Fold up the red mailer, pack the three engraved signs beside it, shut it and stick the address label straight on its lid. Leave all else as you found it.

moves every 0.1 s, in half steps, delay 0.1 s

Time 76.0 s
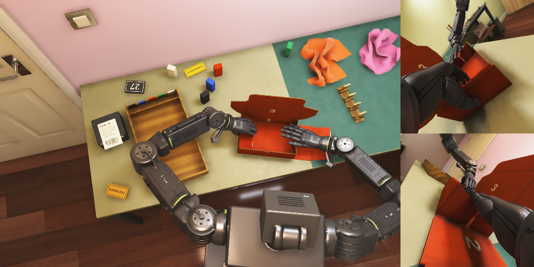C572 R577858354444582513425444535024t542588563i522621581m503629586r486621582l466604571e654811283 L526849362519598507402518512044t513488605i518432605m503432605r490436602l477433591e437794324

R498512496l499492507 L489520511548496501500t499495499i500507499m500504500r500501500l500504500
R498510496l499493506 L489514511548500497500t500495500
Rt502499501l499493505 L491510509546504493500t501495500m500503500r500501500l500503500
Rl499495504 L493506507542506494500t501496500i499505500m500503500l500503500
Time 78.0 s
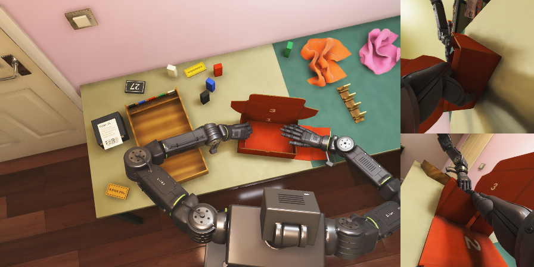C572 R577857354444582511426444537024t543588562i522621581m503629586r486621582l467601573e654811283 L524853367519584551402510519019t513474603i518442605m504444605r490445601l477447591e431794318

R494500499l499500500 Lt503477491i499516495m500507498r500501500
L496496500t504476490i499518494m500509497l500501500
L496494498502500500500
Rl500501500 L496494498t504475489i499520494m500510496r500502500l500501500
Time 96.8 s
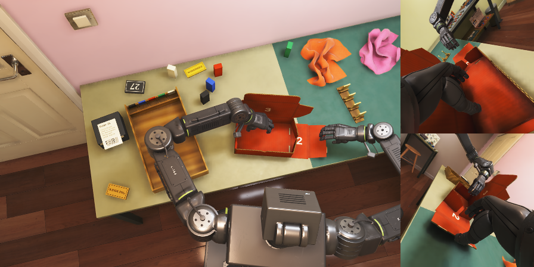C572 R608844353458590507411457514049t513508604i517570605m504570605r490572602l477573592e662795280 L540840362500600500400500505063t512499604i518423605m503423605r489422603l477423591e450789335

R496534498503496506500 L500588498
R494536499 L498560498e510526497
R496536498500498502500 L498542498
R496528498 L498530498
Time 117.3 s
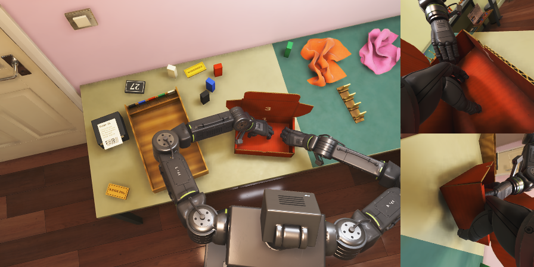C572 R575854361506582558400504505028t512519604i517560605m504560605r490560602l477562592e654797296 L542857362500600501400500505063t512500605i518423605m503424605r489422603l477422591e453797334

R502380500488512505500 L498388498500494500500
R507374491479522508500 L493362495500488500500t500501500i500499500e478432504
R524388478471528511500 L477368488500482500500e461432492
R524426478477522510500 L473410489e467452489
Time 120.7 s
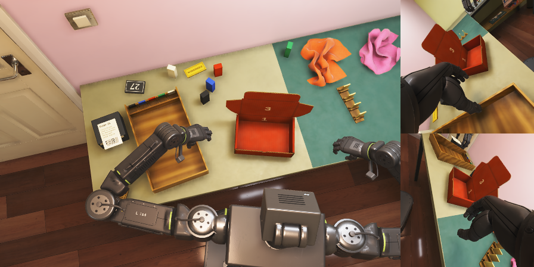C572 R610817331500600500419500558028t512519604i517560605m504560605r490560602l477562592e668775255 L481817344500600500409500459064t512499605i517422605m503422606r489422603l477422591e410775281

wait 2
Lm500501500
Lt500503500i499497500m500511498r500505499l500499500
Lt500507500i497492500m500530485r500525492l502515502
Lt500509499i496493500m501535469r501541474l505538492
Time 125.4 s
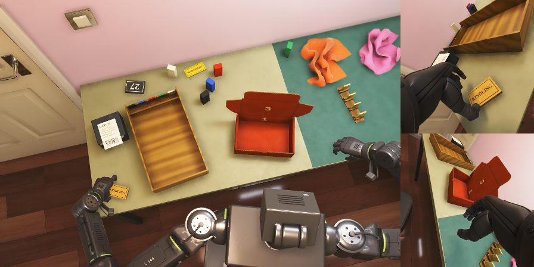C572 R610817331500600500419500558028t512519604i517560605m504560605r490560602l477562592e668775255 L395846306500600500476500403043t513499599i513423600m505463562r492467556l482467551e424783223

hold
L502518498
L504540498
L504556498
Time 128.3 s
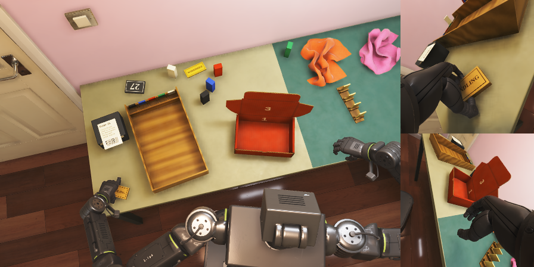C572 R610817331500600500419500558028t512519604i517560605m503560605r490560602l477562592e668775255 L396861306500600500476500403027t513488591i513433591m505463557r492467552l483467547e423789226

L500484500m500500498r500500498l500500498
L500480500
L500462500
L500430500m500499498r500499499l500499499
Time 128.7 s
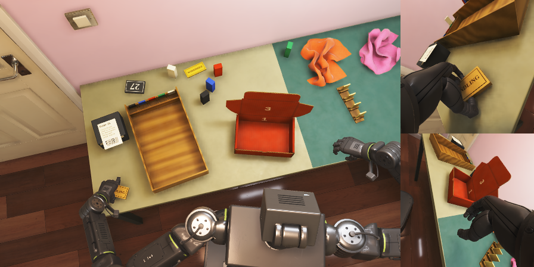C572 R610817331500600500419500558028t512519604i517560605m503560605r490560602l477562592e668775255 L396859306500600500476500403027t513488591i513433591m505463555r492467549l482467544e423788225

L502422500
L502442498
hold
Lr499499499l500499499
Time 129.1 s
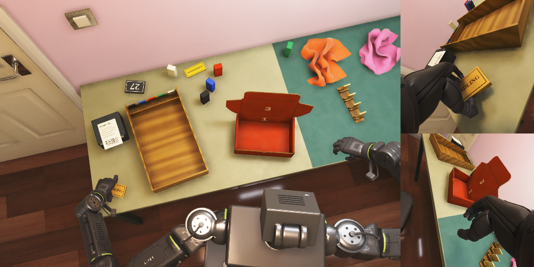C572 R610817331500600500419500558028t512519604i517560605m504560605r490560602l477562592e668775255 L396849306499600500476500403028t513488591i513433591m505462553r492466548l482466544e423783223

L500498500
L500498500
L500490500
L500454500r500499499
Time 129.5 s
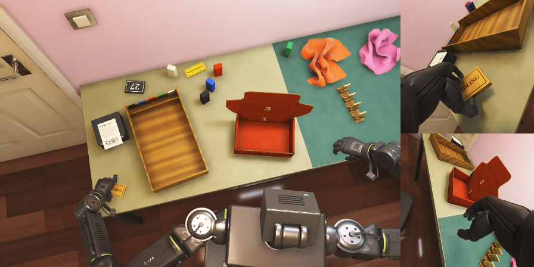C572 R610817331500600500419500558028t512519604i517560605m503560605r490560602l477562592e668775255 L396848306500600500476500403028t513488591i513433591m505462553r491465547l482465543e424783223

L504412500
L519384508500504500500
L542382516500510500500e505464489
L573410531500524498500
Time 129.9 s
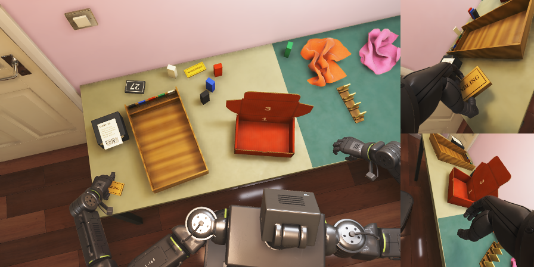C572 R610817331500600500419500558028t512519604i517560605m504560605r490560602l477562592e668775255 L397834307499600500475500403028t513488591i513433591m505462553r491464547l482465543e424779222

L601442544500536498500
L620468552500546498500
L626480556500548500500
L630486557500550500500
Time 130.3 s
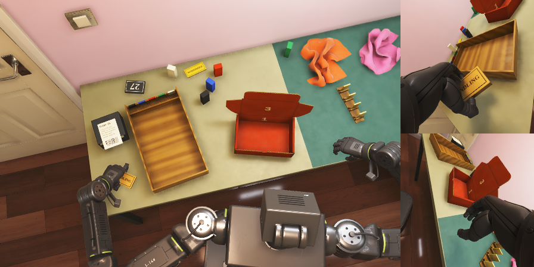C572 R610817331500600500419500558028t512519604i517560605m504560605r490560602l477562592e668775255 L413825314500600500457500410028t513488591i513433591m505462553r491464547l482465543e423775223

L630486557500550498500
L632486557500550498500
L630486557500550498500
L630486555502550498500e459506597
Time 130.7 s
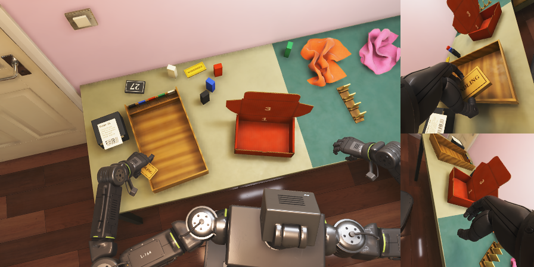C572 R610817331500600500419500558028t512519604i517560605m504560605r490560602l477562592e668775255 L433822323499600500434499425028t513488591i513433591m505462553r491464547l482465543e418774232

L630488555502550498500e461512610
L630486555502548498500
L630486555500548498500
L632486555500548500500
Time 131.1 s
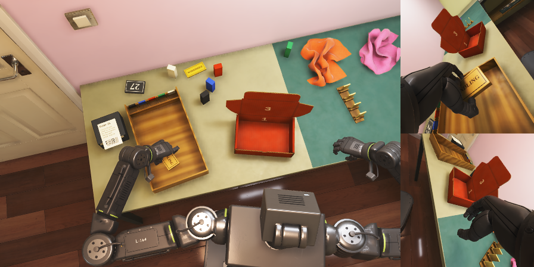C572 R610817331500600500419500558028t512519604i517560605m503560605r490560602l477562592e668775255 L454820332500600500416500446028t513488591i513433591m505462553r491464547l482465543e411775249

L632488555500550500500
L632490555502550498500
L632496551502550498500
L634504549502548498500
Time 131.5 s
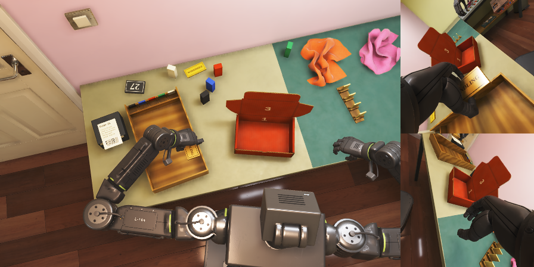C572 R610817331500600500419500558028t512519604i517560605m504560605r490560602l477562592e668775255 L475819342499600499404499471028t513488591i513433591m505462553r491464547l482465543e409775274

L633514545502548498500
L635520543500546498500
L635524541500544498500e577512647
L635526539502532500500e586512634
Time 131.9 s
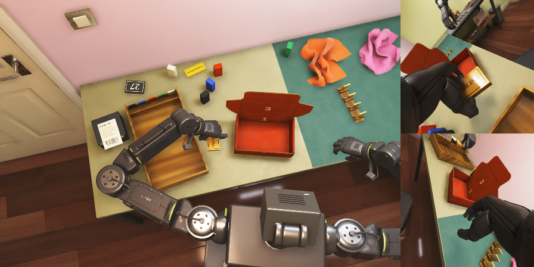C572 R610817331500600500419500558028t512519604i517560605m504560605r490560602l477562592e668775255 L497821349500600499400500498028t513488591i513433591m505462553r491464547l482465543e416777300

L635526539e588508618
L633526539502506500500e593508605
L631528539
L624542538
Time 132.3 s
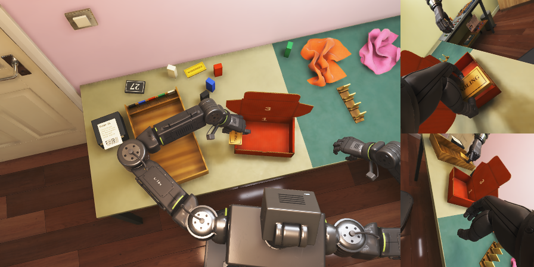C572 R611817331500600500419500558028t512519604i517560605m504560605r490560602l477562592e668775255 L518825356499600499400499509028t513488591i513433591m505462553r491464547l482465543e430778321

L610562533
L579592524
L546616514
L519632506e533562509
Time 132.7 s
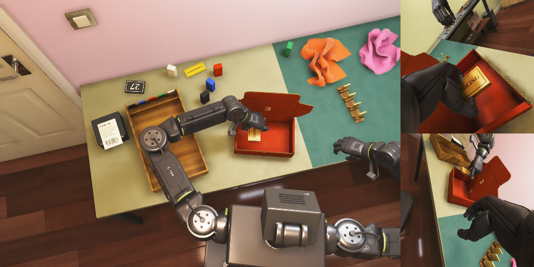C572 R611817331500600500419500558028t512519604i517560605m504560605r490560602l477562592e668775255 L535836361499600499400499509028t513488591i513433591m505462553r491464547l482465543e445783333

L504634502e522560500
L498608500e518548498
L498578498e512536497
L498544498
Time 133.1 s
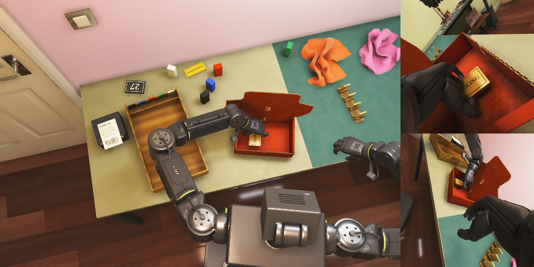C572 R611817331500600500419500558028t512519604i517560605m504560605r490560602l477562592e668775255 L537856362500600499400500509028t513488591i513433591m505462553r491464547l482465543e450792334

L498522498
hold
hold
hold
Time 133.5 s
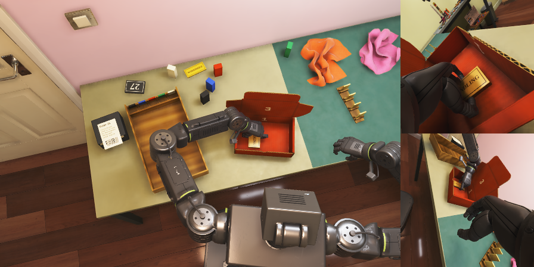C572 R611817331500600500419500558028t512519604i517560605m504560605r490560602l477562592e668775255 L537860362500600500400500508028t513488591i513432591m505462553r491464547l482465543e451795334

hold
L498498498t500494499i501507499
L498496498t500498500i500502500
L498494498t500501500i500499500
L500492498t499501500
L500492498t499502500i500499500
Lt500503501i500498502
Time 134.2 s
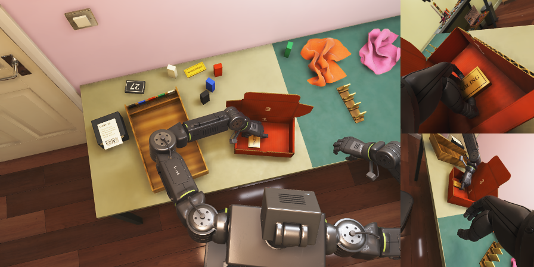C572 R611817331500600500419500558028t512519604i517560605m504560605r490560602l477562592e668775255 L537859362500600500400500508030t513489591i513431592m505462553r491464547l482465543e451795334

Lt501506505i500495506m500500501r500501501l500500501
Lt500506506i500495506m500501505r500502503l501502502
Lt500504504m500500505r500501505l500501503
Lm500500505
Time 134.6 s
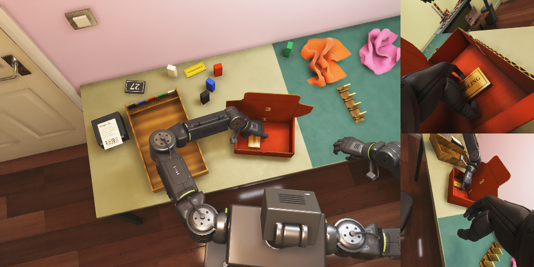C572 R611817331500600500419500558028t512519604i517560605m504560605r490560602l477562592e668775255 L537859362500600500400500508038t513495596i513427597m505463556r491466549l482466544e451794334

L502480498m500500505r500500502l500500505
L510440497t500501501i500498501r500500502
L514398499t500501500
L512372497i500500499m500500501r500500502e495436511
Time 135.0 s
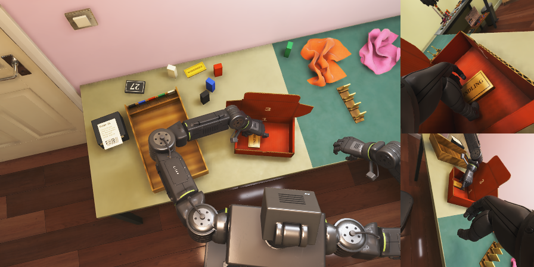C572 R611817331500600500419500558028t512519604i517560605m504560605r490560602l477562592e668775255 L538854362500600500400500508040t513496597i513425598m505463561r491466553l482467549e451793334

L495370492500496500500r500500502
L469380487500490500500
L434404479500484500500
L402432470500476500500r500500501
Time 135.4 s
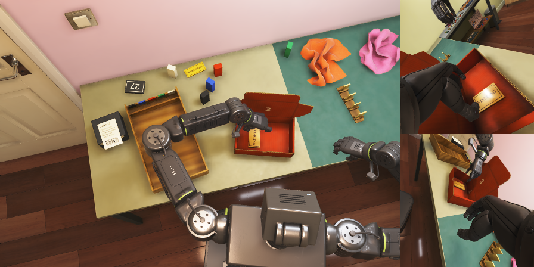C572 R611817331500600500419500558028t512519604i517560605m504560605r490560602l477562592e667775255 L537833361500600500400500505040t513497597i513425597m505463562r491466555l482467549e448783334

L382454464498472500500
L373468460498470500500
L371472459498468500500e399484392
L371474459500468500500e406482383
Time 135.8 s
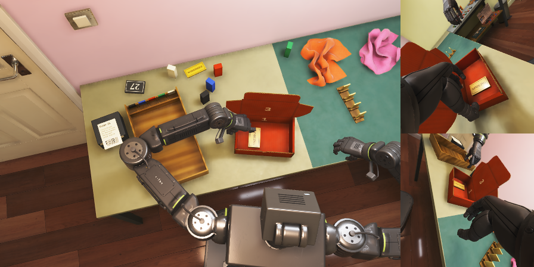C572 R611817331500600500419500558028t512519604i517560605m504560605r490560602l477562592e667775255 L518825355500600500400500490040t513497597i513425597m505463562r492466555l482467550e432778323

L371474459500468500500
L371474459498468500500
L369474461498468500500
L369474461498468500500
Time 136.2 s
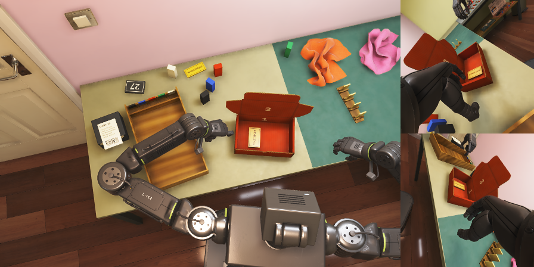C572 R611817331500600500419500558028t512519604i517560605m504560605r490560602l477562592e668775255 L498821349500600501404501472040t513497597i513425597m505463562r492466555l482467550e417776302

L392478467498472500500
L431486477
hold
hold
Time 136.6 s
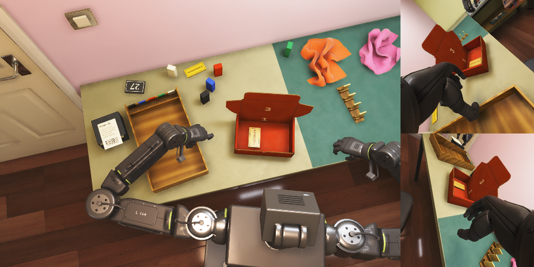C572 R610817331500600500419500558028t512519604i517560605m504560605r490560602l477562592e668775255 L482817344501600500409501459040t513497597i513425597m505463562r492466555l482467550e410775282

L498500498500500502500
L498500498
hold
B500501499
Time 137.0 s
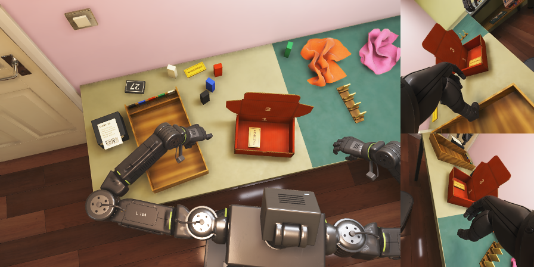C572 R611817331500600500419500558028t512519604i517560605m504560605r490560602l477562592e668775255 L481818344500600500409500459040t513497597i513425597m505463562r492466555l482467550e410775281

B501510489
B502525472
B504540454
B506548445
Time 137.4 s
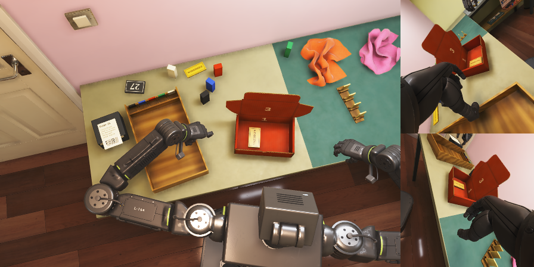C572 R610818328499600500422499562028t512519604i517560605m504560605r490560602l477562592e664775251 L481817348499600500407499463040t513497597i513425597m505463562r492466555l482467550e407775286

B506548446
B504538457
B502521476
hold
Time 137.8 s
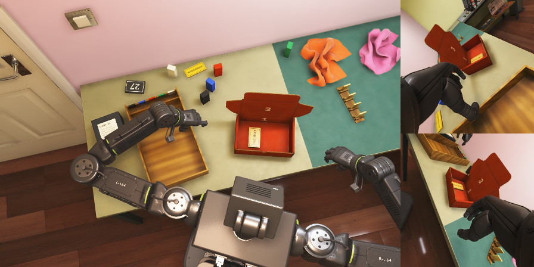C572 R601817322501600500431500572028t512519604i517560605m504560605r490560602l477562592e645775237 L476818359501600500403500476040t513497597i513425597m505463562r492466555l482467550e397775309

hold
hold
hold
hold
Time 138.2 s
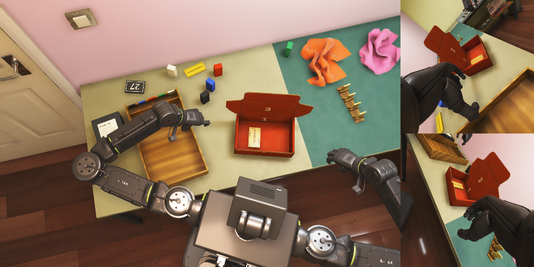C572 R603817321500600500431500573028t512519604i517560605m504560605r490560602l477562592e644775236 L478817359500600500403500477040t513497597i513425597m505463562r492466555l482467550e396775311

hold
hold
hold
L500502521500484500500t500499500
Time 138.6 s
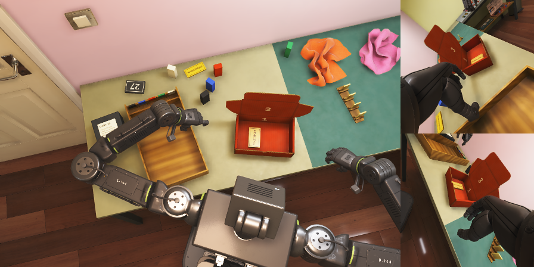C572 R602817322500600500431500573028t512519604i517560605m504560605r490560602l477562592e644775236 L478818359500600500403500477040t513497597i513425597m505463562r492466555l482467550e396775311

L499504546500468500500
L499506565500456500500
L498506571500452500500
L499506573502450499500
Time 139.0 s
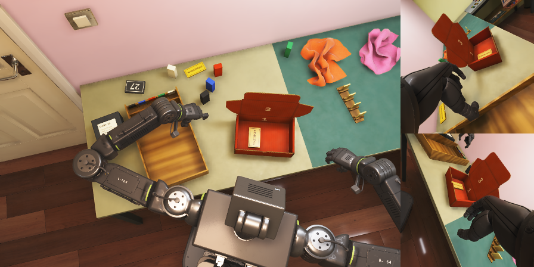C572 R602817322500600500431500573028t512519604i517560605m504560605r490560602l477562592e644775236 L478819366500600499408500461039t513496597i513425597m505463562r492466555l482467550e397776313

L499506573502450499500
L499506573502450499500
L499506573502450499500
L499506573502448501500
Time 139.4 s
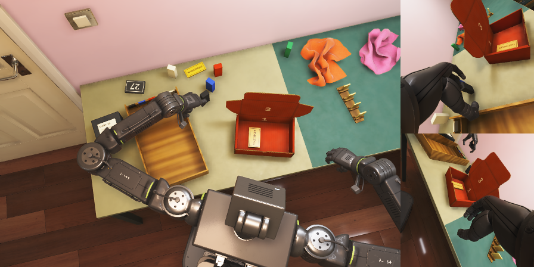C572 R602817322500600500431500573028t512519604i517560605m504560605r490560602l477562592e644775236 L477820378500600499422500437039t513496597i513425597m505463562r492466555l482467550e399776319

L499506573502448501500
L499506573502448501500
L499506573502450499500
L499506573502450499500
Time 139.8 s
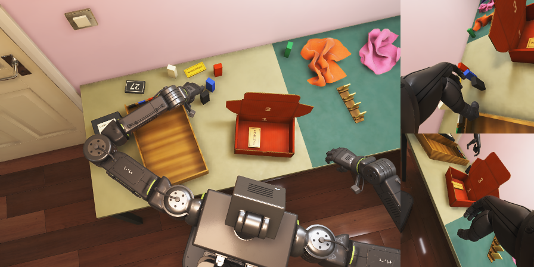C572 R602817322500600500431500573028t512519604i517560605m504560605r490560602l477562592e644775236 L477821390500600499443499418039t513496597i513425597m505463562r492466555l482467550e403776325

L499506573502450499500e536496550
L499506573502450501500e542496550
L499506573502450501500
L499506573502450501500
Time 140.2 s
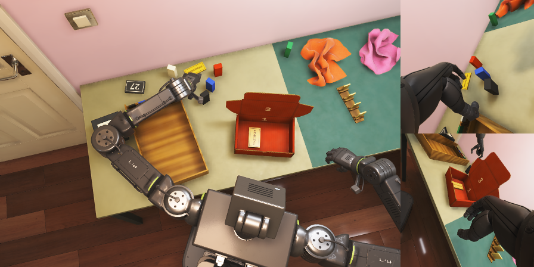C572 R602817322500600500431500573028t512519604i517560605m504560605r490560602l477562592e644775236 L477822403500600499468500405039t513496597i513425597m505463562r492466555l482467550e409777333

L499506573502448499500
L499506573500448500500
L499506573501448502500
L499506573501450502500
